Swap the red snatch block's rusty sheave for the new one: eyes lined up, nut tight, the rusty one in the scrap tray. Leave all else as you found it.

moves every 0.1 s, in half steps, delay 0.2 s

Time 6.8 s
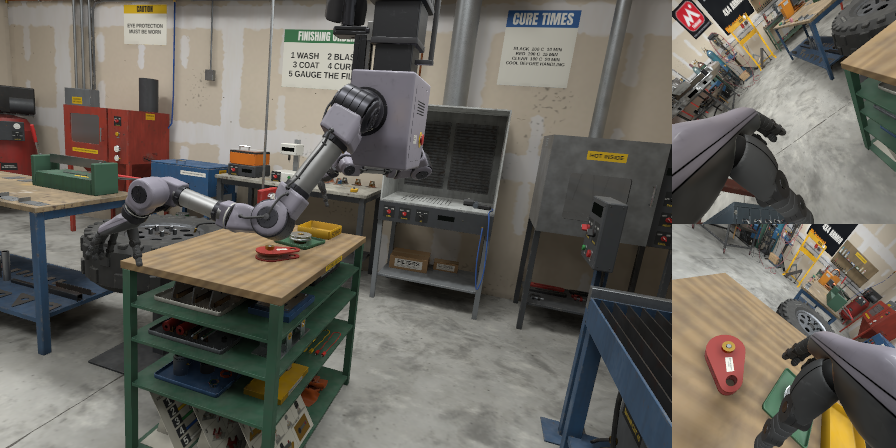C512 R486576695500600500406500533096t515488623i526605624m505606625r484606622l460602603e591528699 L367597527500600500594500467096t515512623i526395624m505394625r484394622l460398603e470558511

hold
R500494500e500494500 L500494500
R500482500e500482500 L500482500e500482500
R500466500e500460504 L500466500e500468500
R500454500e498426523 L500454500e499460498
R501448502e493398538 L500448500e499456498
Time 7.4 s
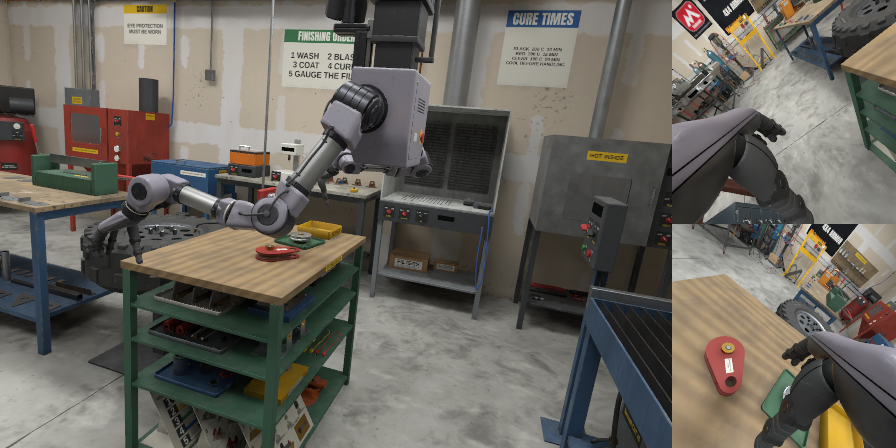C512 R485572695500600500406500533096t515488623i526605624m505606625r484606622l460602603e590524699 L367593527500600500594500467096t515512623i526395624m505394625r484394622l460398603e470554511

R501450502e495418522 L498452501e499456498
R500456500e501452502 L498456501e500456500
R499462498e504484483 L502460499e501458502
R500474500e508524460 L500472500e501462502
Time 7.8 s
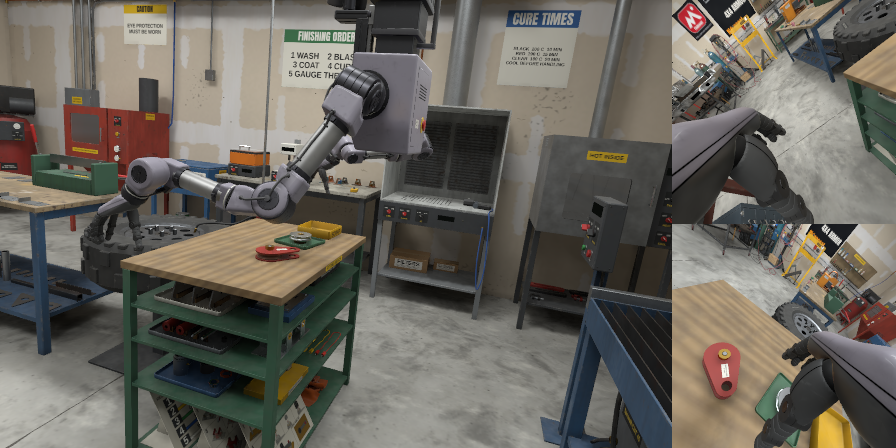C512 R486561695500600500406500533096t515488623i526605624m505606625r484606622l460602603e590507704 L367582527500600500594500467096t515512623i526395624m505394625r484394622l460398603e470545511

Re506526468 L500488500
hold
R501498502
hold
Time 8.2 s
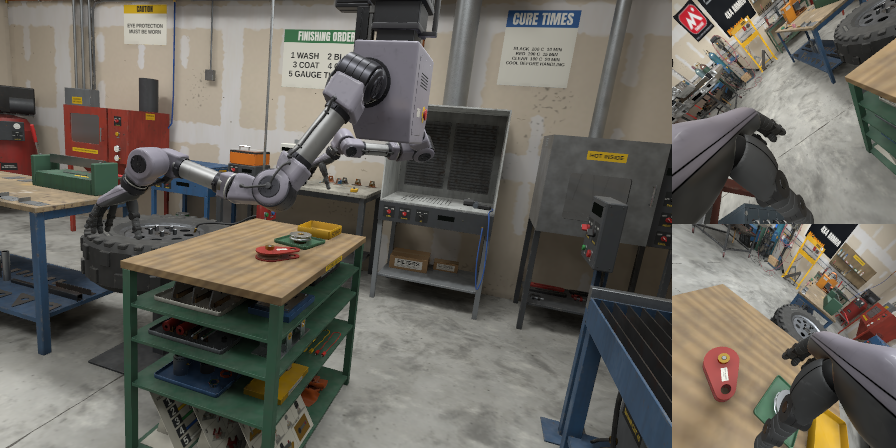C512 R486558695500600500406500533096t515488623i526605624m505606625r484606622l460602603e591511698 L367579527500600500594500467096t515512623i526395624m505394625r484394622l460398603e470540511

hold
B500501502
R500500500 B501505513
B502513530
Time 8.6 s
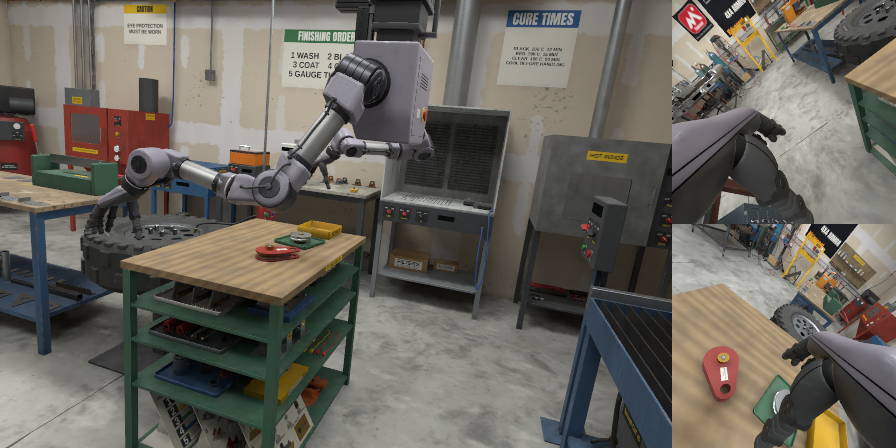C512 R485557695500600500406500533096t515488623i526605624m505606625r484606622l460602603e590509699 L367579527500600500594500467096t515512623i526395624m505394625r484394622l460398603e470540511

B503520545
B504523552
B504520548
B503514535
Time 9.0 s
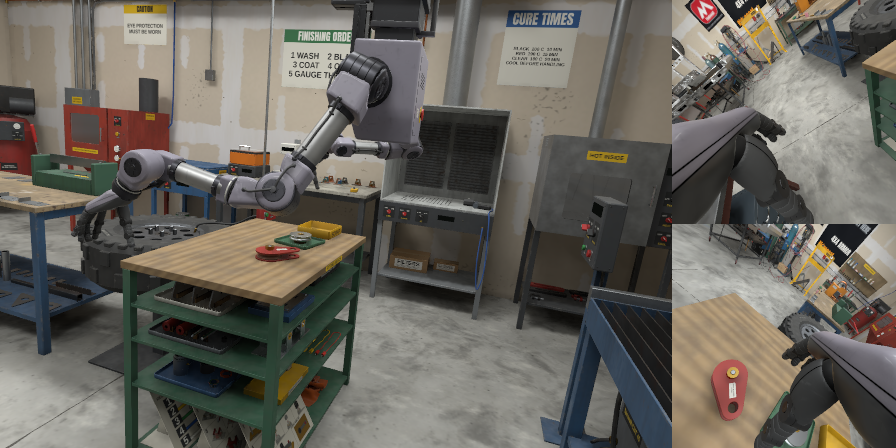C512 R468557680500600500402500521096t515488623i526605624m505606625r484606622l460602603e572510697 L371579499500600500598500479096t515512623i526395624m505394625r484394622l460398603e475540496

B501506515
hold
hold
hold
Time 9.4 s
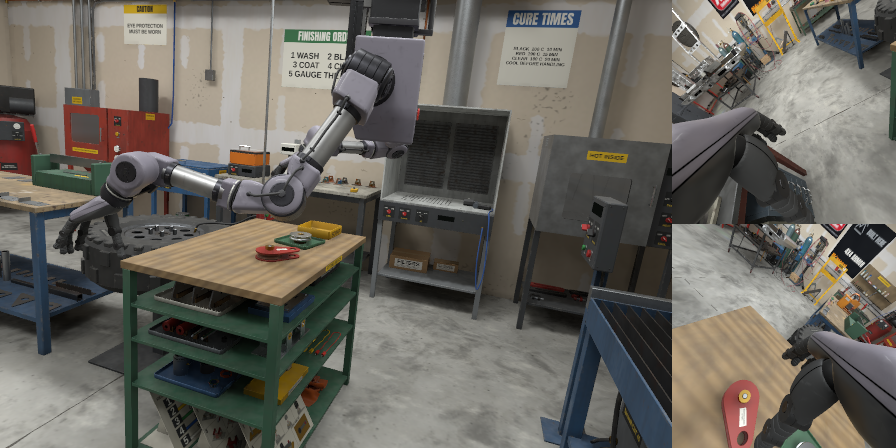C512 R460557672500600500401500515096t515488623i526605624m505606625r484606622l460602603e562510696 L375579485500600500599500485096t515512623i526395624m505394625r484394622l460398603e478540489

hold
hold
hold
R498506501500508500500t500503501i500497501m500497500r500497500l501498501
R497512502500518500500t500507501i499493501m500493500r501493500l501495503
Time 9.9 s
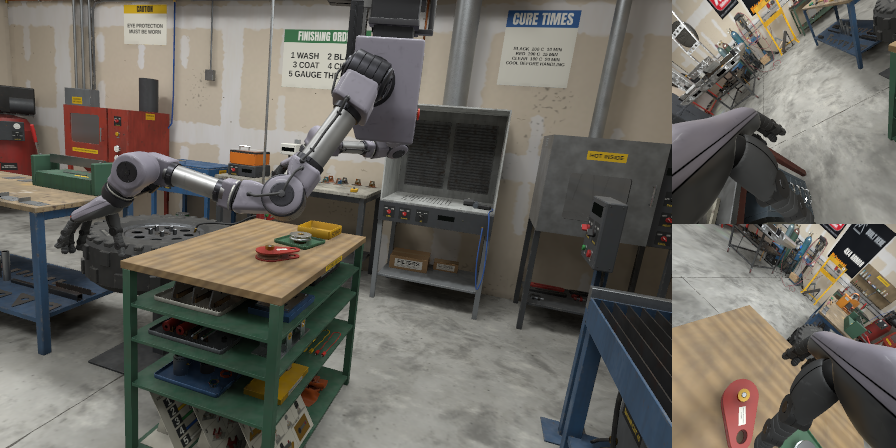C512 R460557673500600500401500515096t515488623i526605624m505606625r484606622l460602603e563509696 L375579486500600500599500485096t515512623i526395624m505394625r484394622l460398603e478540489

R493522497500530500500t500510501i499490501m500490500r501490500l502493503
R491528501500538500500t500511500i499490500m500489500r501490500l501494503
R490534499500546500500t500510500i499491500m500489500r501490500l501494503
R489542502502560499500t500510500i499490500m500489500r501490500l501494503
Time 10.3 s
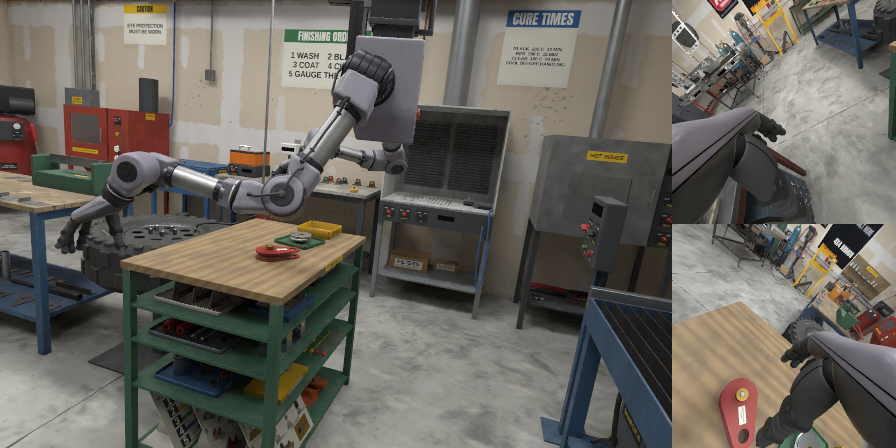C512 R459561673500600499405500531086t515497624i525596626m505598625r485598622l462596606e561536672 L375579486500600500599500485096t515512623i526395624m505394625r484394622l460398603e478540489

R486552500502572499500t500511500i499490500m500489500r501489500l502492502
R485556498502576499500t500506500i499490500m500490500r501489500l502491501
R485558498502580499500t500505500i500497500m500495500r500495500l501494500
R484558501503582498500t500504500i500496500m500496500r500496500l500499499
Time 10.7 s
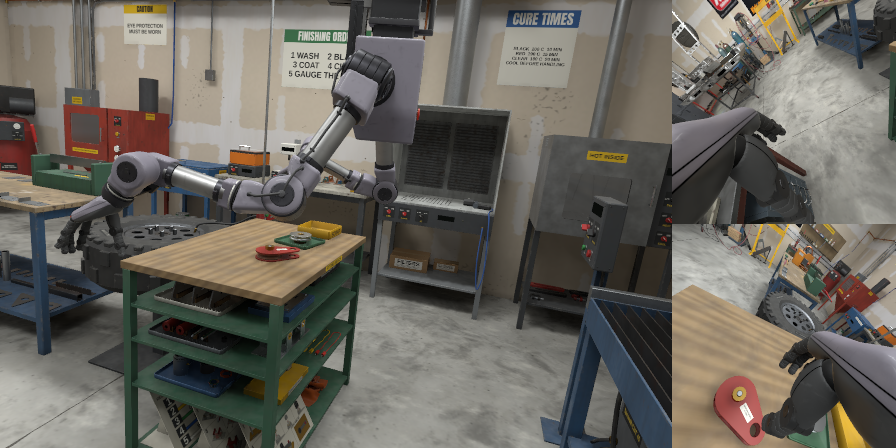C512 R456570673500600499429501571060t515509624i524584626m505584625r486584622l464586610e546553637 L375579486500600500599500485096t515512623i526395624m505394625r484394622l460398603e478540489

R482558502503582498500l500498499
R482556502502580499500t500503500r500499500l501497500
R484558501503580501500t501514498i499492499m500496499
R484556501503580501500t500502500i500499500m500499500
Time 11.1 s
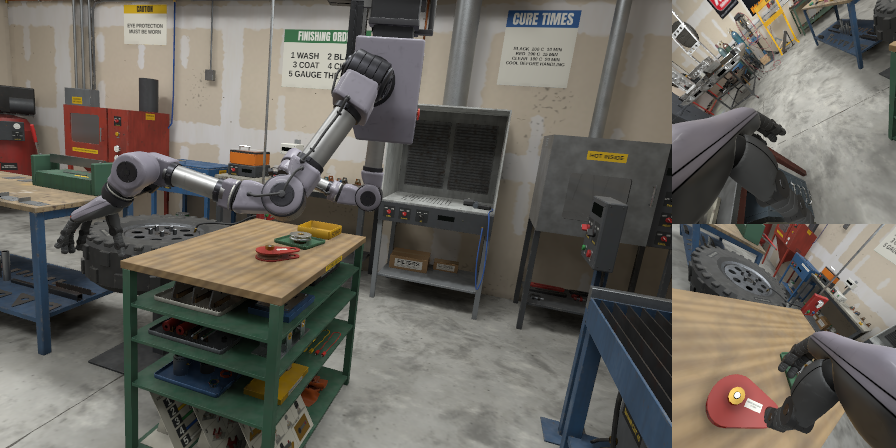C512 R453583673500600499482501598050t515514624i523579626m505579625r486579622l465581609e531554623 L375579486500600500599500485096t515512623i526395624m505394625r484394622l460398603e478540489

R484558501502580499500t500498500i500502500m500501500
R483556503500578500500
R483554503500578500500
R485548502500570500500
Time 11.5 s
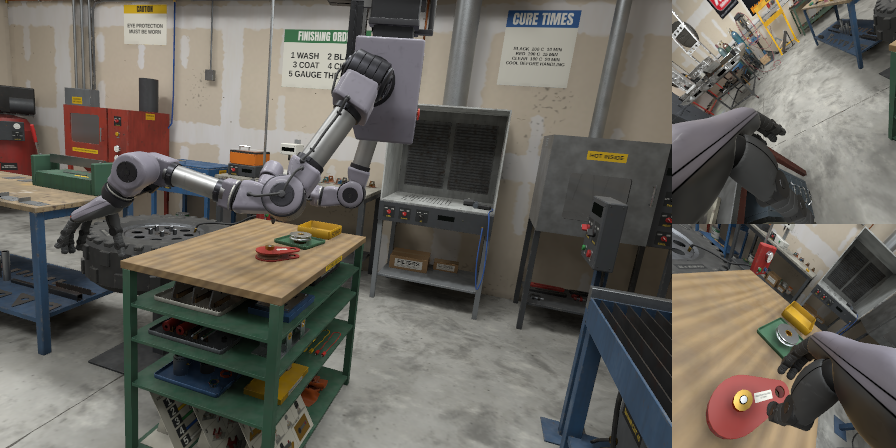C512 R450596673500600500541500591046t515517624i523578626m505578625r486579622l465579609e515552624 L375579486500600500599500485096t515512623i526395624m505394625r484394622l460398603e478540489

R488542500500560500500
R493530500500542500500
R496516500500526500500
R498506501
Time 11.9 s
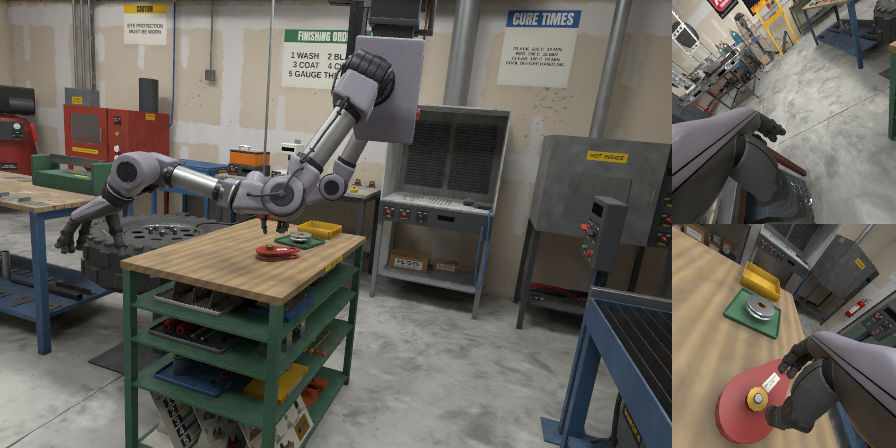C512 R447606673500600500579500561049t515515624i523579626m505579625r486579622l465579609e501547629 L375579486500600500599500485096t515512623i526395624m505394625r484394622l460398603e478540489

hold
hold
hold
hold
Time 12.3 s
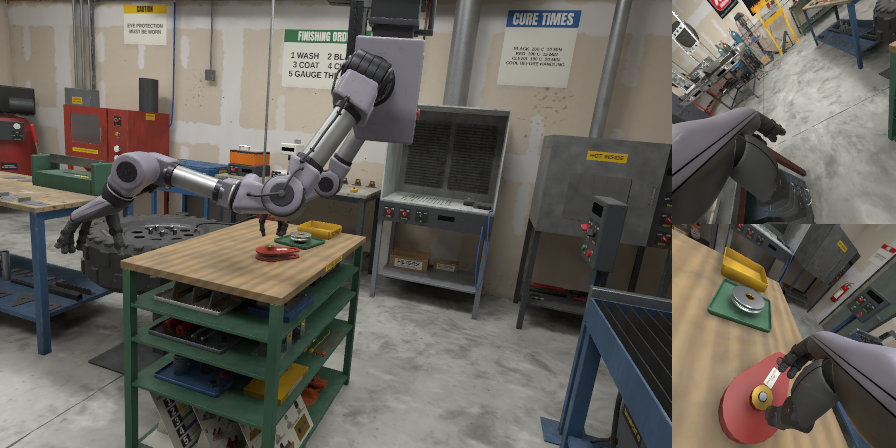C512 R446607673500600500583500555049t515515624i523579626m505579625r486579622l465579609e500547630 L375579486500600500599500485096t515512623i526395624m505394625r484394622l460398603e478540489

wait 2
R500506500499512498500
R498514501499528498500
R495526503500552500500
R495536503500568500500
R495540503500564500500
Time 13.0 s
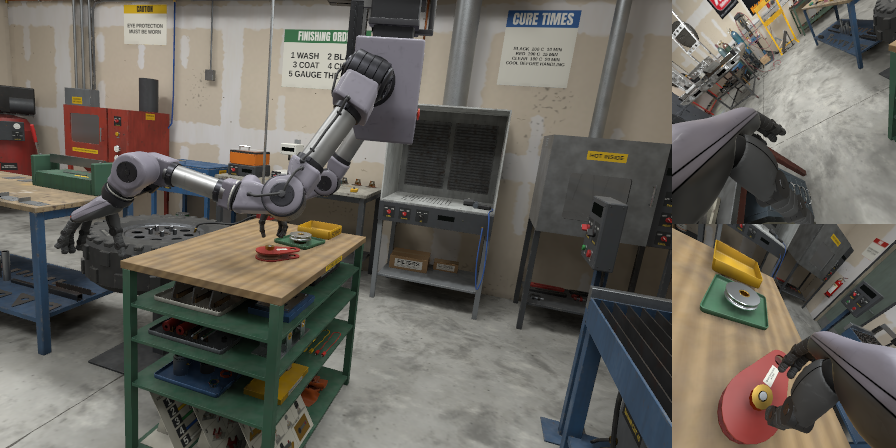C512 R446610673500600500591500542049t515515624i523579626m505579625r486579622l465579609e494543633 L375579486500600500599500485096t515512623i526395624m505394625r484394622l460398603e478540489

R495540503500552500500
R498538501500530500500
R500532500500512500500
R502522499
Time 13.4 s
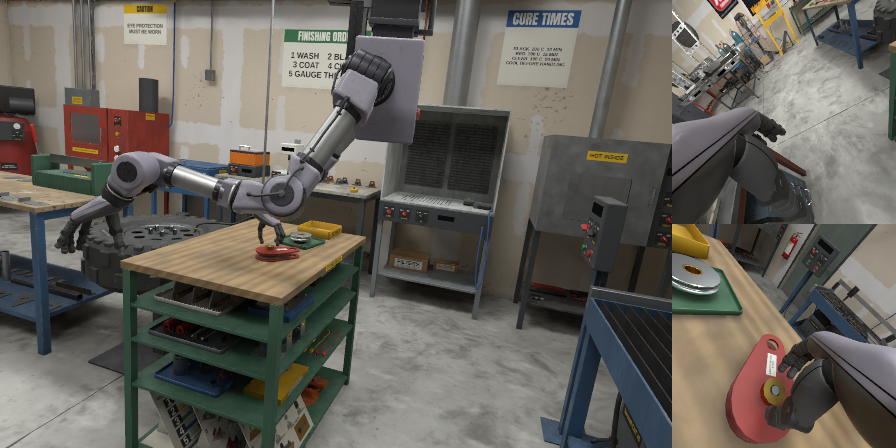C512 R445618674500600500600500500049t515515624i523579626m505579625r486579622l465579609e481534640 L375579486500600500599500485096t515512623i526395624m505394625r484394622l460398603e478540489

R500510500
R500506500
Ri500499500
Rt500498501
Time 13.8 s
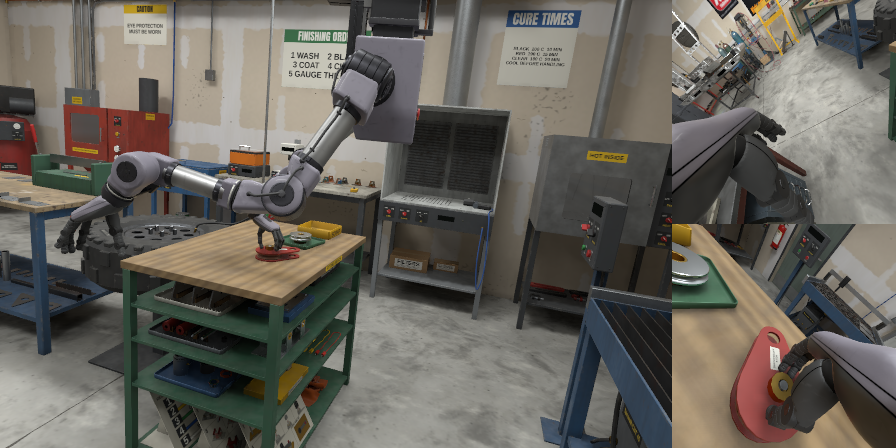C512 R445622674501600500600499497049t515516624i523580625m505579625r486579622l465579609e477529640 L375579486500600500599500485096t515512623i526395624m505394625r484394622l460398603e478540489

hold
Ri500498500
Rt500496501
hold
Rt501495501i500498500m500499501
Rt501499500i500497500m500498500r500498500l500499500
R505502497t501504500i500495500m500495500r500495500l501495500
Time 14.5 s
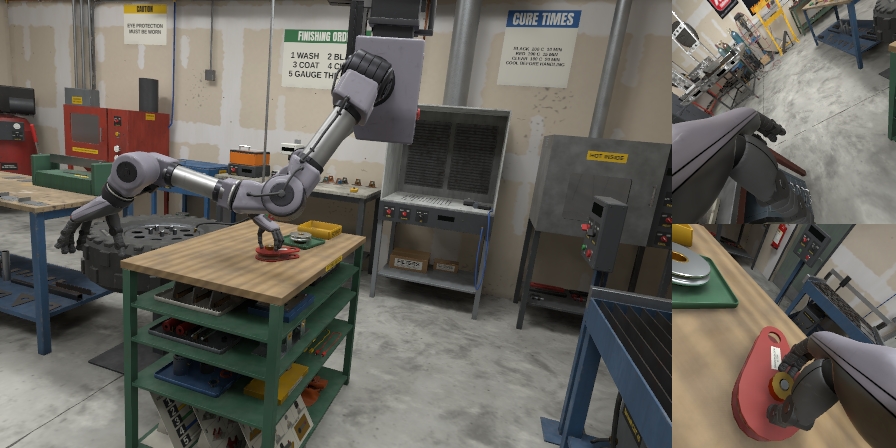C512 R445622674500600501600500497046t514518625i523579625m505579625r486579622l465579609e477529640 L375579486500600500599500485096t515512623i526395624m505394625r484394622l460398603e478540489

R505496497499500498500t501507500i499492500m500492500r501491500l502492500
R504496500t501511500i499490500m500490500r501490500l502490500
Rt500503500i500495500r500495500l501494500
R500498500500502500500t501513497i499493498m500498499r500496500l501496500
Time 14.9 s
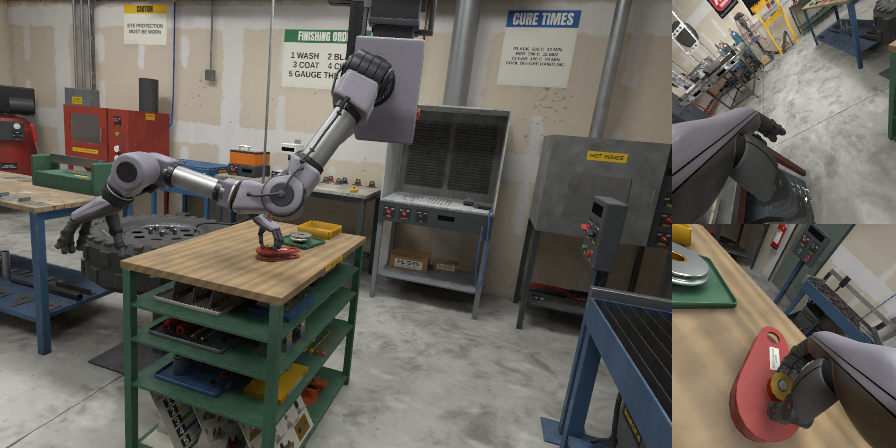C512 R445621674501600500600499497034t515523625i523572626m505571625r487571622l467572610e479531640 L375579486500600500599500485096t515512623i526395624m505394625r484394622l460398603e478540489

Rt503527491i499486496m500495498
Rt504537485i498481494m500492497
R501498502500496500500m500492497
R501498502500470500500t505536485i498478493m500489496r500497500l501498500
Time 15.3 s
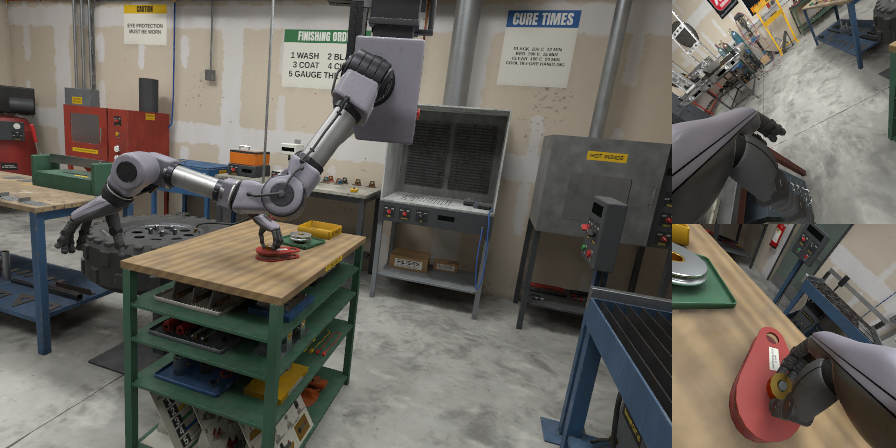C512 R445621674500600500600500496030t514526624i523571625m505570625r487567622l468568610e479531640 L374579486500600500599500485096t515512623i526395624m505394625r484394622l460398603e478540489

R503500501500438500500l501497500
R503500501500410500500t506535485m500488496
R501500502500392500500
R500500500501384502500
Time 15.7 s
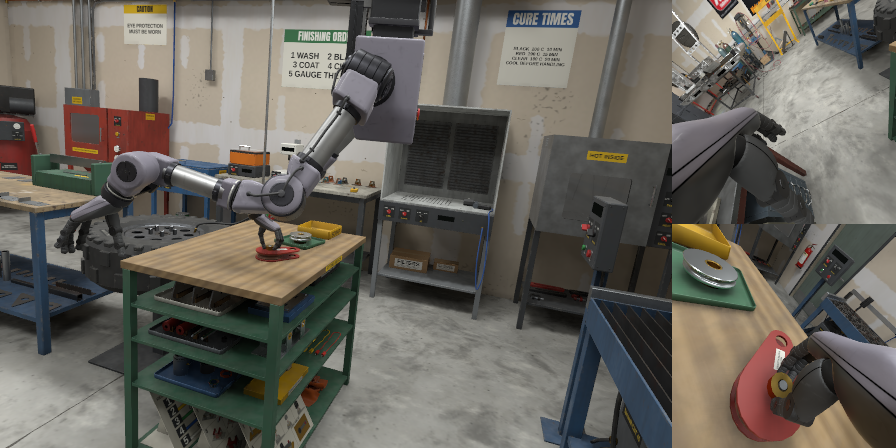C512 R445621674500600499593500536029t513527624i523571625m505570625r488564622l468565610e488540634 L375579486500600500599500485096t515512623i526395624m505394625r484394622l460398603e478540489

R501498502501384502500
R501498502501380502500
R501498502501380502500
R501498502501382502500
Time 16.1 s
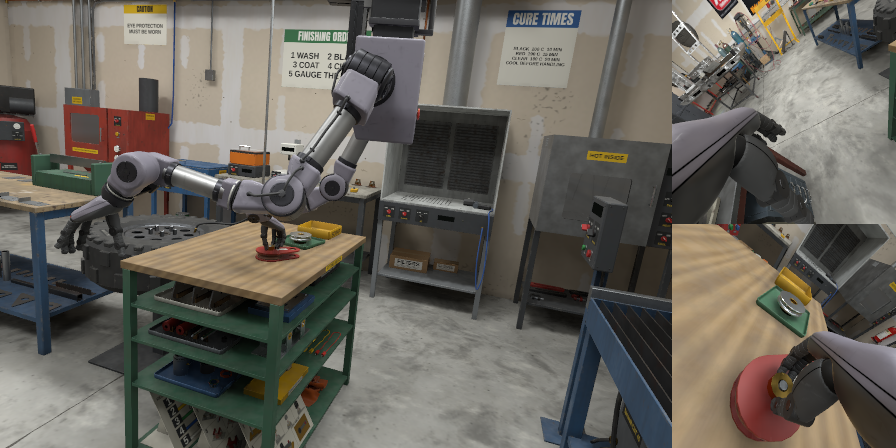C512 R446621673501600499532501595029t513527624i523571625m505570625r488564622l468565610e512551626 L375579486500600500599500485096t515512623i526395624m505394625r484394622l460398603e478540489

R499498503499382503500t508535485
R498498501499384503500
R498498501499382503500
R497498499499386503500
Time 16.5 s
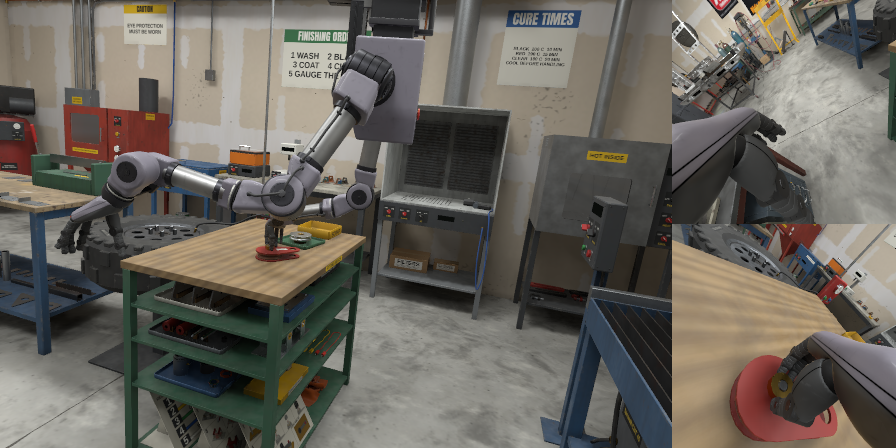C512 R446621674502600500449501586029t515526624i523571625m505570625r488564622l468565610e534554628 L375579486500600500599500485096t515512623i526395624m505394625r484394622l460398603e478540489

R497498499498392504500
R497498499497398502500
R496498498498398501500
R496498498498398501500
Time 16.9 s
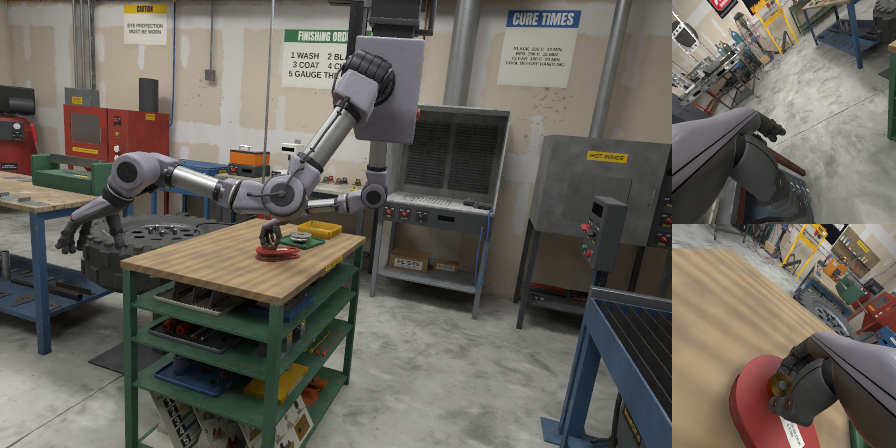C512 R446621674501600500402501521029t516526624i523571625m505570625r488564622l468565610e543552643 L375579486500600500599500485096t515512623i526395624m505394625r484394622l460398603e478540489

R496498498497392499500
R498500497497390499500
R498500497496388500500
R498498497496382498500
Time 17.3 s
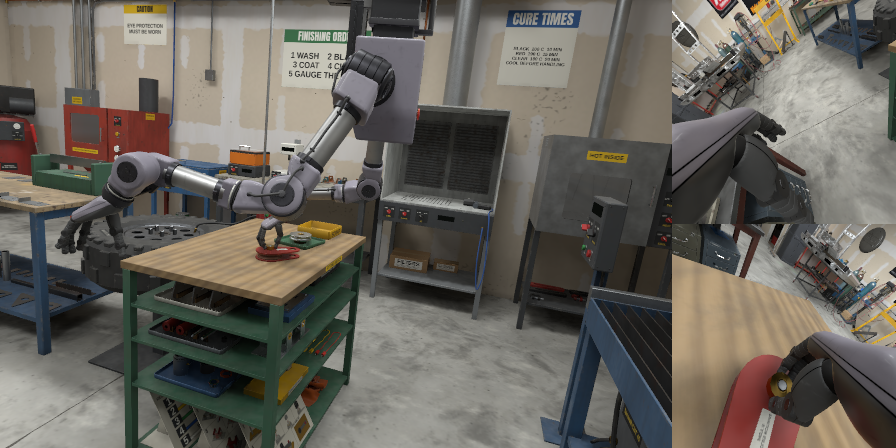C512 R446621675501600502416501446029t516526624i523571625m505569625r488564622l468565610e535547659 L375579486500600500599500485096t515512623i526395624m505394625r484394622l460398603e478540489

R500498496498382497500
R500500496498382497500t503536485i498477493m500490497
R500500496498382497500
R501500497499390498500
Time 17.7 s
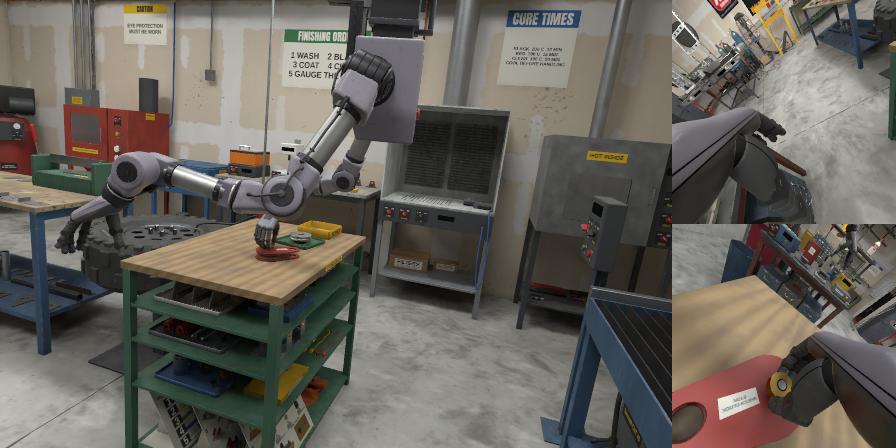C512 R445621675499600501488501401029t516526624i523571625m505569625r488564622l468565610e508541661 L375579486500600500599500485096t515512623i526395624m505394625r484394622l460398603e478540489

R501498497501408497500
R502498496502432496500t502522493i499486497m500493498
R502498496502466496500t501504500i500497500m500499500
Rt501500500i500501500m500500499r500501500
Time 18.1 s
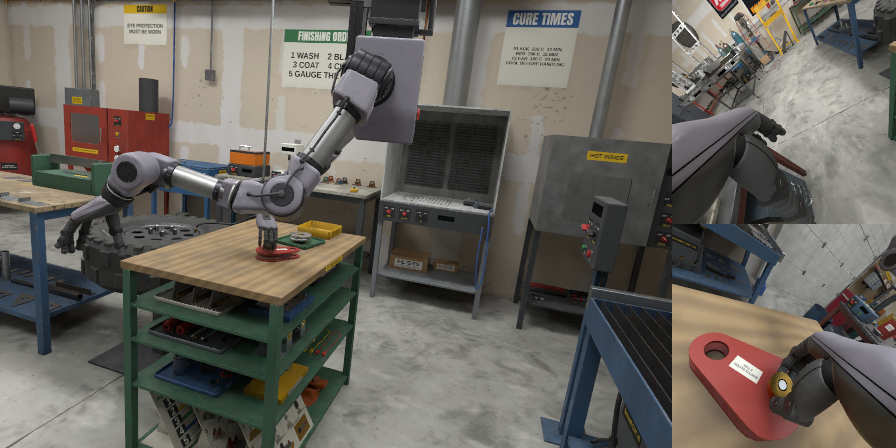C512 R445621674499600499553500415029t515526624i523571625m505570625r488564622l468565610e483530655 L374579486500600500599500485096t515512623i526395624m505394625r484394622l460398603e478540489

R502500499501498497500t500500499m500501500l500501500
Rt500501499i500501500m500501500r500502500l500502500
Rt500501499i500501500m500502500r500502500l499502500
R502500499t500498500i500504500m500504500r500504500l499505500
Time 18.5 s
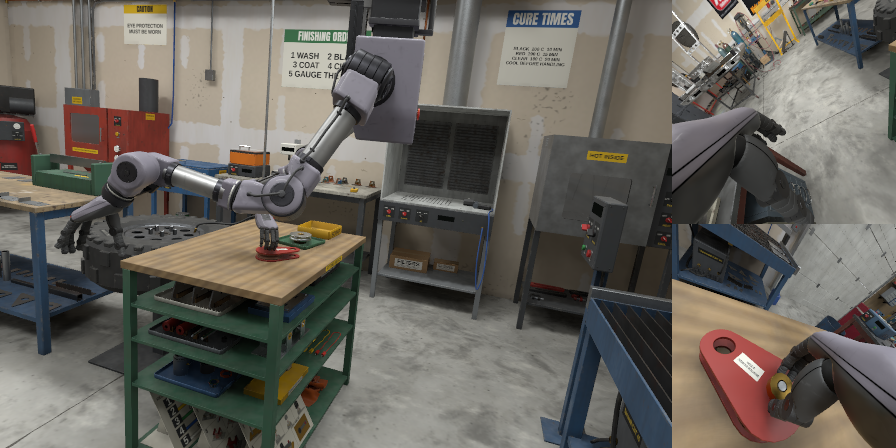C512 R445621674500600500557500418034t515523624i523573626m505571625r488565622l468566610e479527654 L374579486500600500599500485096t515512623i526395624m505394625r484394622l460398603e478540489

Rt500492500i501507500m500507500r499510500l498510500
Rt500492500i500505500m500505500r499510500l498510500
Rt500495500i500502500m500502500
R500500500500516500500t500499500i500498500m500499500
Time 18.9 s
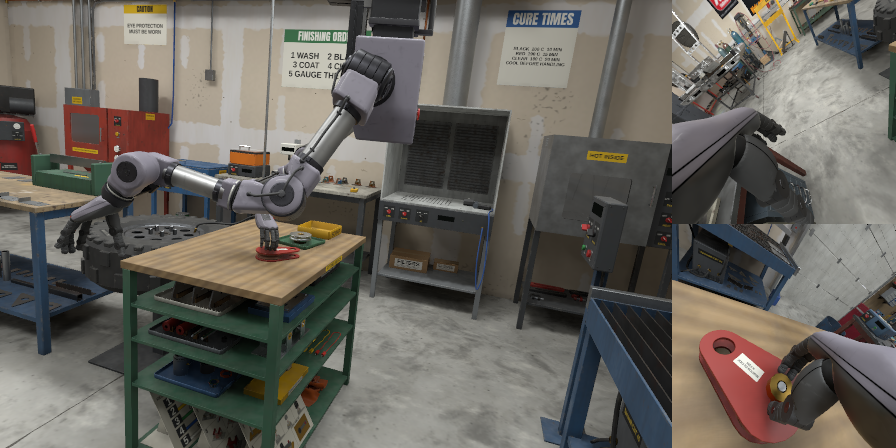C512 R445621674500600500557500418046t515517624i523579626m505577625r487574622l466575610e480527654 L375579486500600500599500485096t515512623i526395624m505394625r484394622l460398603e478540489

R500500500500544500500t500501500
R506502501500576500500
R506502501500600500500t500501500
R504500500500612500500
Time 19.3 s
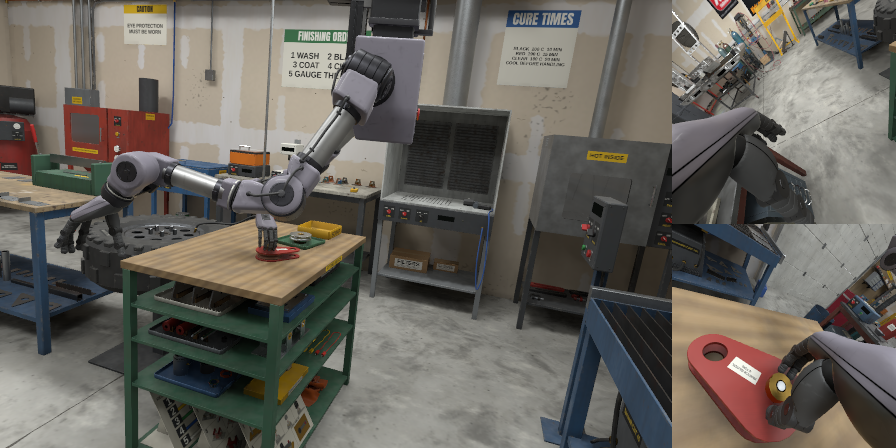C512 R445621674501600500529500404045t515516624i523577626m505576625r487577622l466577610e492535657 L374579486500600500599500485096t515512623i526395624m505394625r484394622l460398603e478540489

R502500499499618503500
R502500499499620503500
R503500498499618503500
R501498497499616503500
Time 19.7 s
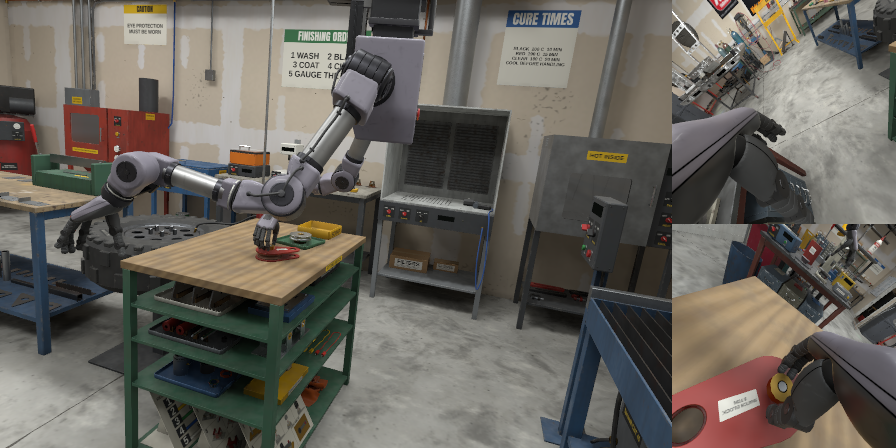C512 R446621674502600501447502415045t515517624i523577626m505576625r487577622l466577610e522545662 L375579486500600500599500485096t515512623i526395624m505394625r484394622l460398603e478540489

R501500497499616503500
R499500498500608504500
R499500498502606503500
R501500497501604502500
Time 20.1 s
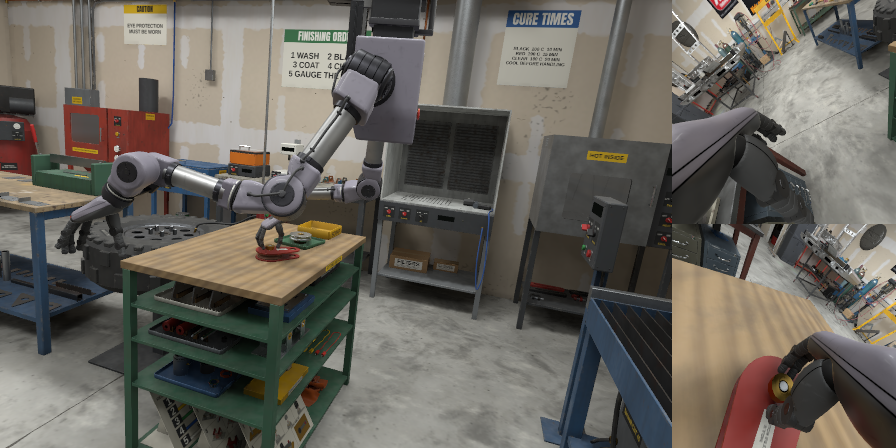C512 R446621674502600499402502483045t515517624i523577626m505576625r487577622l466577610e541550653 L375579486500600500599500485096t515512623i526395624m505394625r484394622l460398603e478540489

R498500497503602501500
R496500498503602501500
R496500498504608500500
R497500499504614500500
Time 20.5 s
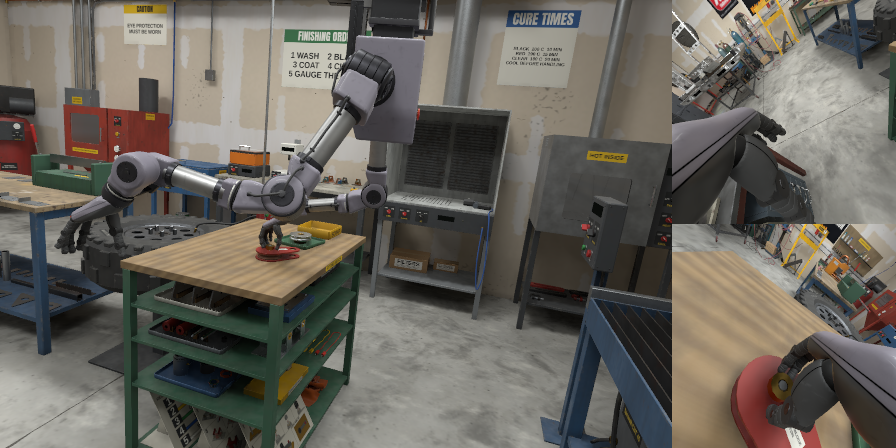C512 R446621674501600498417502556045t515517624i523577626m505576625r487577622l466577610e541554635 L375579486500600500599500485096t515512623i526395624m505394625r484394622l460398603e478540489

R496498498504616500500
R497498499504620500500
R497500499502618499500
R497500499502616499500
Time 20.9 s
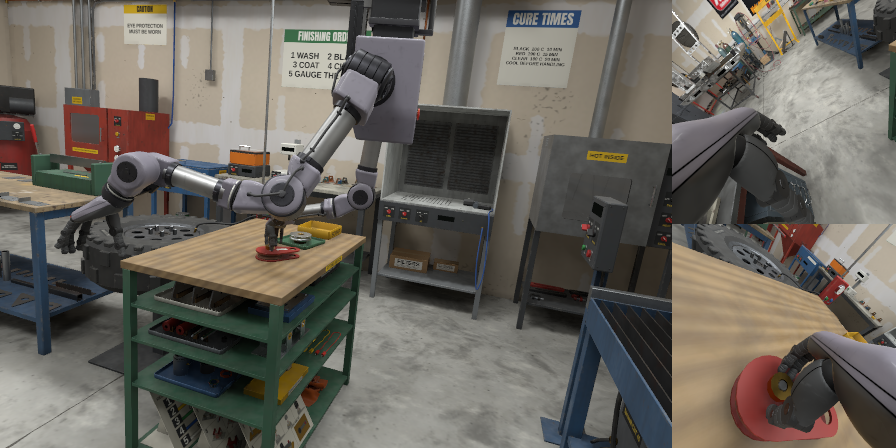C512 R446621674500600499490501599045t515517624i523577626m505576625r487577622l466577610e525554625 L375579486500600500599500485096t515512623i526395624m505394625r484394622l460398603e478540489

R497498502502616496500
R497498499501618497500
R498496501501616497500
R501498502500614496500
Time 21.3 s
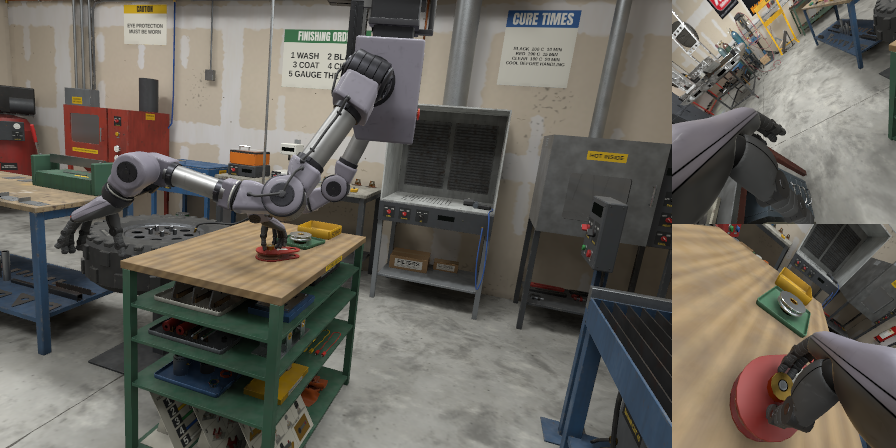C512 R445621673499600500570501572045t515517624i523577626m505576625r487577622l466577610e501547629 L374579486500600500599500485096t515512623i526395624m505394625r484394622l460398603e478540489

R499496503500600496500
R498496501499582498500t500501500i500498499m500499500r500499500
R502496499499552498500t500504500i499494499m500496500r500495500l501496500
R502498499499522498500t500505500m500495500
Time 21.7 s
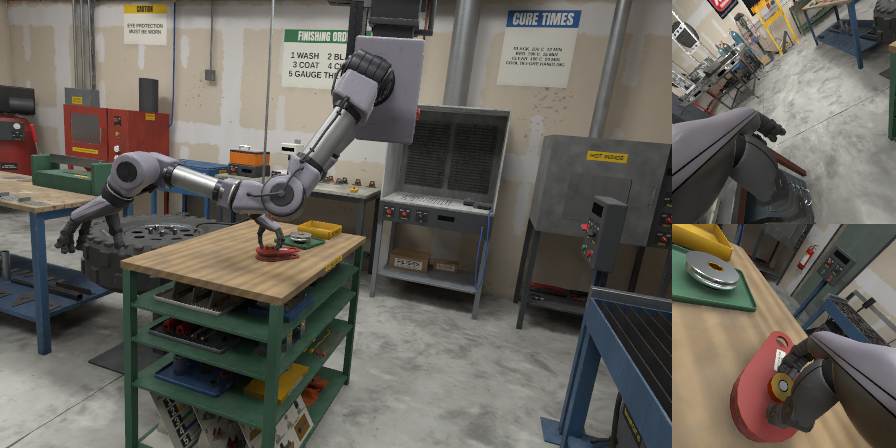C512 R445621674500600500600500507044t515517624i523576625m505576625r487577622l466577610e482534638 L374579486500600500599500485096t515512623i526395624m505394625r484394622l460398603e478540489

R502500499i500496500m500495500r500495500l501496500
R500500500500498500500t500504500i500497500m500495500r500495500l501496500
R498498501500476500500i500502500l501496500
R500500500500446500500t500504500m500500499
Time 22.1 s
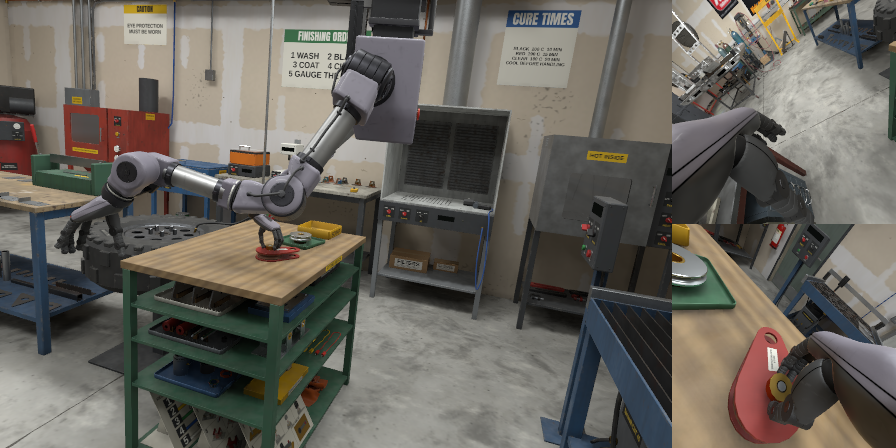C512 R445621674500600500600500497035t515521624i523571625m505570625r487571622l467572610e480532640 L375579486500600500599500485096t515512623i526395624m505394625r484394622l460398603e478540489

R500500500500416500500t501509498i500494499m500497499r500497500l501496500
R500502500500396500500t502523494i499486498m500493498r500497500
R502502499500388500500t503534487i498480495m500489497
R502500499501384502500m500489496
